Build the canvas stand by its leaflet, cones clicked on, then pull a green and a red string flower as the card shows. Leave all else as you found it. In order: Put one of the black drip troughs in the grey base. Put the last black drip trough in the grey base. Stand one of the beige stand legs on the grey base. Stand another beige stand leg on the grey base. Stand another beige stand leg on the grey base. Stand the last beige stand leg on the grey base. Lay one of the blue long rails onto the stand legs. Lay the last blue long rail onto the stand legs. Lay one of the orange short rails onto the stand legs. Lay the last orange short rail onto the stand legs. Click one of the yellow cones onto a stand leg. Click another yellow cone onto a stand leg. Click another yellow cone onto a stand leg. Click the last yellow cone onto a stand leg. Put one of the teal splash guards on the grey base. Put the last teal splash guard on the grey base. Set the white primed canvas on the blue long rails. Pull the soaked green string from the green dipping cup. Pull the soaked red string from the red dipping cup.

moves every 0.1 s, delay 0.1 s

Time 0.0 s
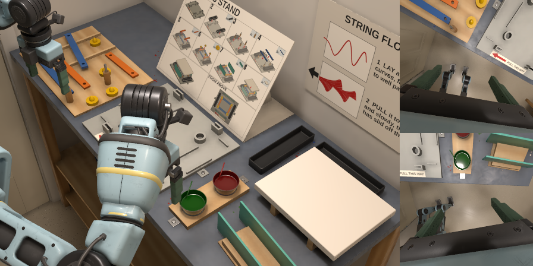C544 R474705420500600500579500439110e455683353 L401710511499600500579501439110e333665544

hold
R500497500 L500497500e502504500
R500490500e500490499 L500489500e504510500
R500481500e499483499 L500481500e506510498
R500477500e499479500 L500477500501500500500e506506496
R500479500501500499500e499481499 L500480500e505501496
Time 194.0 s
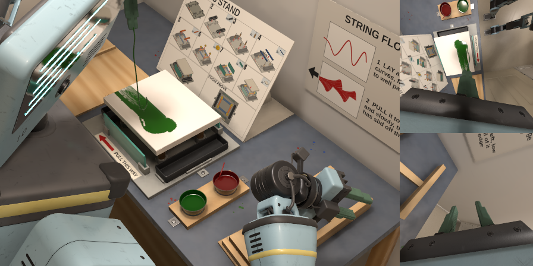C544 R579713414586550513549413508042e527712334 L464657488499600500402499481000e399630515

L527500457499512500500e534490484
L527501456500512500500e534489481
L527501456500513500500e536492479
L526503457499513500500e535495478
L525509460499512499500e532498479
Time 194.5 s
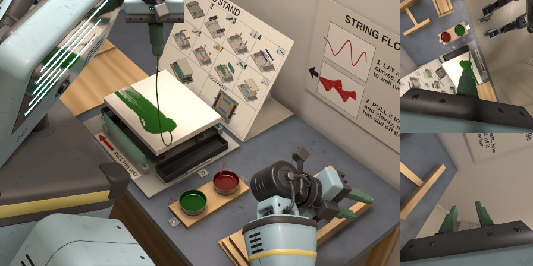C544 R579713414586550513549413508042e527711334 L478657466498600500400498503000e414626507

L522514464500510499500
L518518470500508500500
L515521475500507500500
L512522481500506499500
L510521485500505499500
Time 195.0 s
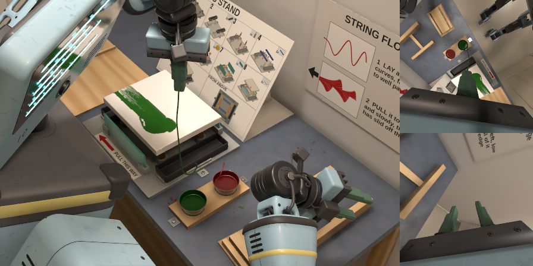C544 R579713414586550513549413508042e527712334 L489667448499600500402499521000e432629497

L506520490500503500500e508506497
L504518494
L502516497
L501514499
L500508500
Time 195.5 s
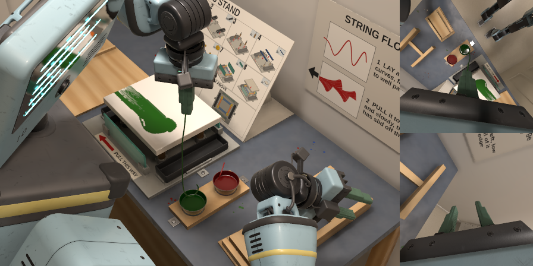C544 R579713414586550513549413508042e527712334 L491676445499600500403499523000e435632496

hold
hold
hold
hold
hold
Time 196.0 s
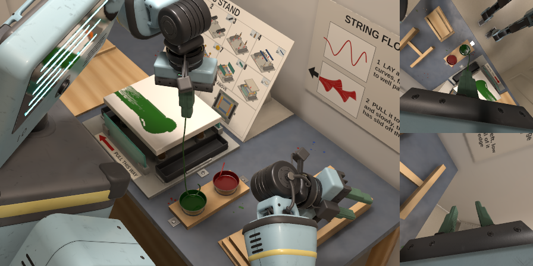C544 R579713414586550513549413508042e527711334 L491678445499600500403499523000e435633496

hold
hold
hold
hold
L500513500
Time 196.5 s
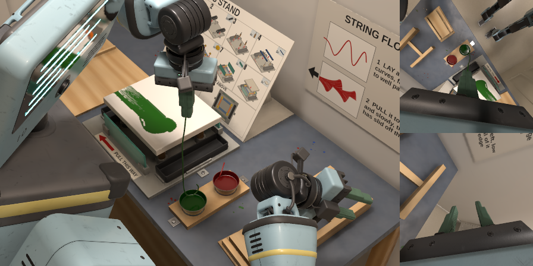C544 R579713414586550513549413508042e527711334 L491678445499600500403499523000e435633496

L500528500
L500539500e503517507
L500544500e503517506
L500546500e504520506
L500546500e505524506
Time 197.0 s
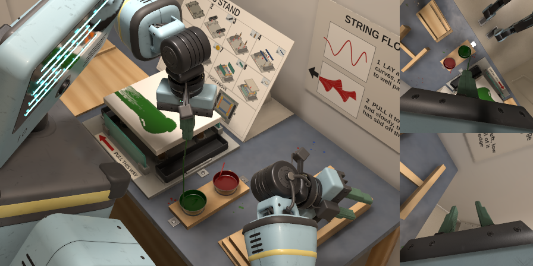C544 R579714414586550513550414508042e527712334 L491696444499600500403499523000e436639499

L500546500e505522504
L500547501e505523504
L500544502e504523503
L501541504e503522503
L502536507e501518503
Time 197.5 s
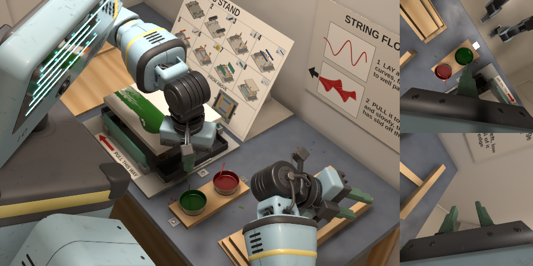C544 R579713414586550513549413508042e527712334 L491721445499600500403499523000e439652501

L502529509
L502526511
L502527512
L503521512
L502517510
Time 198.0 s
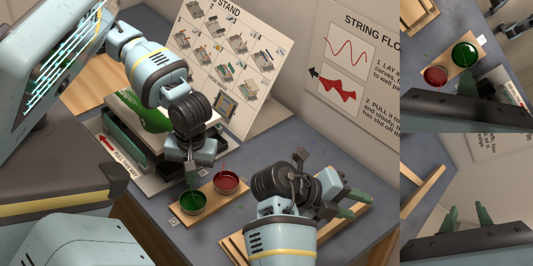C544 R579713414586550513549413508042e527711333 L492737451499600500403499523000e439662503

L501510505
hold
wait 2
L500499500500500500516
hold
L500500500
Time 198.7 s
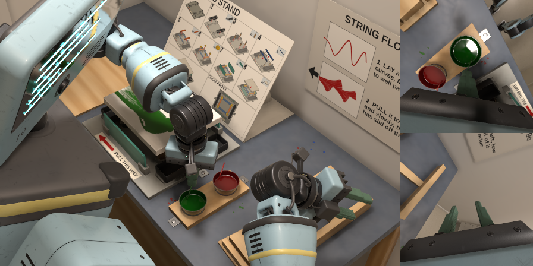C544 R579713414586550513549413508042e527711334 L492741453499600500403499523000e439665504

hold
hold
hold
hold
hold
L500493500
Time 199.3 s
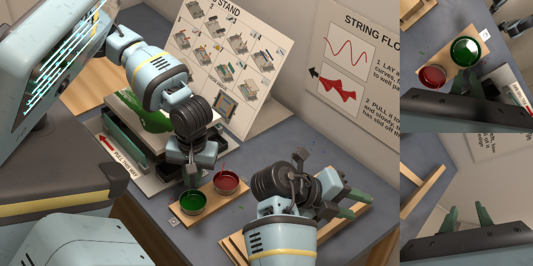C544 R579713414586550513549413508042e527711334 L492741453499600500403499523016e439665504

L500480500e498486501
L508472507500501500534
L522474517500502500500
L533482525500503500500
L537490528500503500500
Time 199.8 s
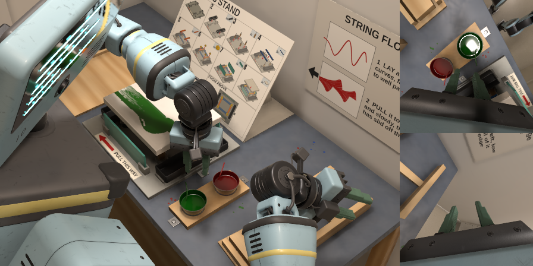C544 R578713414586550513549413508042e527711334 L499730458499600500403499525045e439660503

L533496526500502500500e510501490
L524498519500502500500
L514498511
hold
L501500501
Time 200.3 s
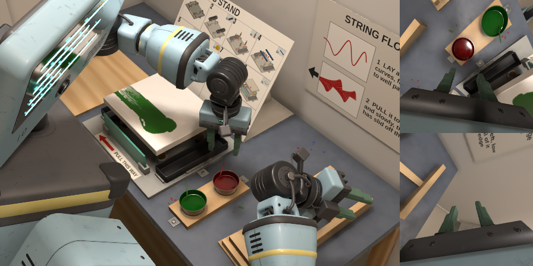C544 R579713414586550513549413508042e527711334 L512728468499600500404499529050e443661499

L500501500
hold
hold
L500510500500499500464
L501519500500497500500
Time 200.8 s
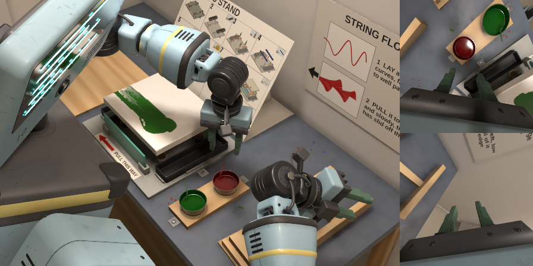C544 R579713414586550513549413508042e527711334 L512728468499600500404499529050e443661499

L501523499500497500500
L501522500
L500519500500499500500
L500514500
L500509500
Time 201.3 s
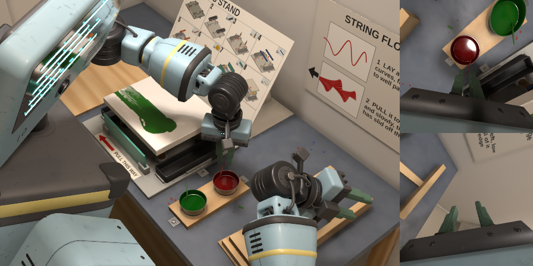C544 R579713414586550513549413508042e527711334 L512739468499600500403499525014e444667498

hold
hold
L500499500500500500486
hold
L500500500
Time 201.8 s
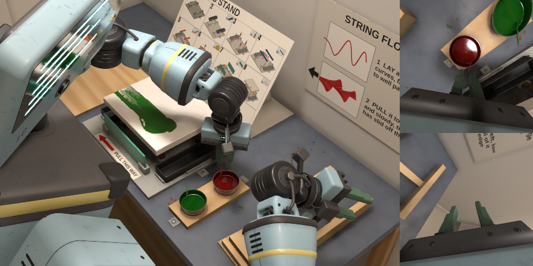C544 R579713414586550513549413508042e527711334 L512741468499600500403499525007e444669498

hold
L500499499
L499494497e500493500
L499488495
L499484494
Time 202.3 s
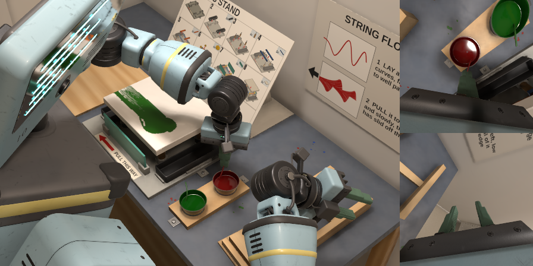C544 R579714414586550513550413508042e527712334 L512739467499600500403499525000e444667498

L498481493
L498475493
L498470493
L499463493e499479498
L499459493e498474497
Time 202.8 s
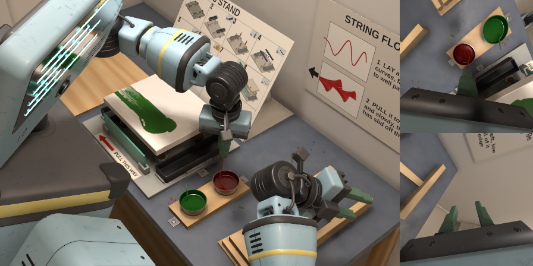C544 R579713414586550513549413508042e527712334 L511726463499600500403499525000e444661498

L499456493
L499454494
L499451496
L499451498e498475493
L500449499e498474491
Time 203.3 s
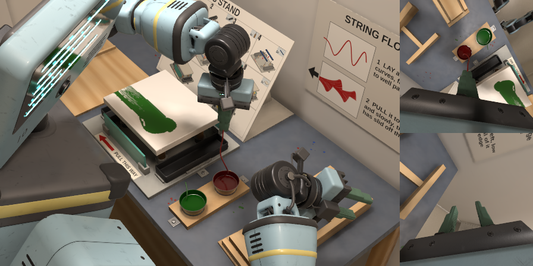C544 R579713414586550513549413508042e527712334 L511697460499600500403499525000e442645495

L499449500e497476491
L497454504500499500500e495480494
L495456508500497500500e493481496
L494462510500495500500e494481496
L494469511500492500500
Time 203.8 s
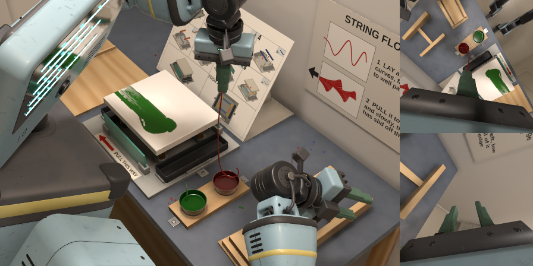C544 R579713414586550513549413508042e527712334 L509674462499600500402499522000e440635492

L493475514500490500500
L491479518500489500500
L489485520500487500500
L488491522500485501500
L487495524500483501500e484495511
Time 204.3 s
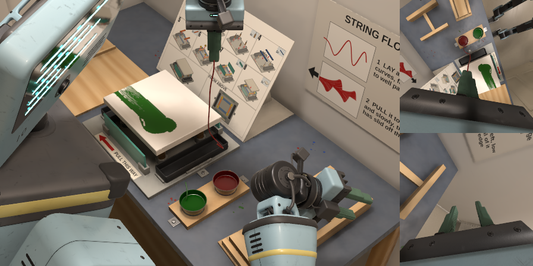C544 R579713414586550513549413508042e527711334 L504662471499600499400499501000e435629494

L487497525501482500500
L486499525501483500500
L486500526500483500500
L486501526500483500500
L486501525500483500500
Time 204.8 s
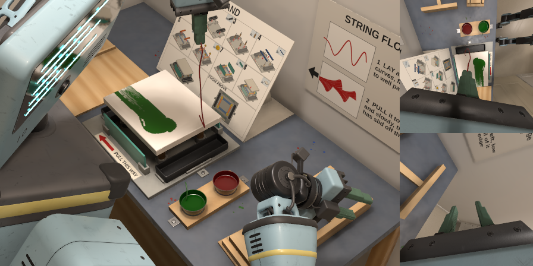C544 R579713414586550513549413508042e527712334 L497661486499600500405499468000e426628501

L488501523500485500500e485499510
L490501519500488500500e487498507
L492500515500490500500
L493501513500492500500
L495500510500494500500
